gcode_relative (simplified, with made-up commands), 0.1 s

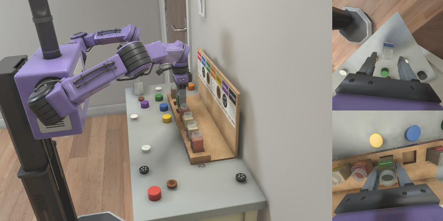R 522 56 91, -1 0 -100, -1 100 0, 45. L 347 351 112, 0 0 -100, 76 65 0, 58. Base. Camera 340 -1089 660, 9 88 -47, 99 -13 -7

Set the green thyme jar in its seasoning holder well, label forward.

T1 G91 G1 X-0.2 Y0.4 Z-6.1 A0.0 B0.0 C0.0 S35.0
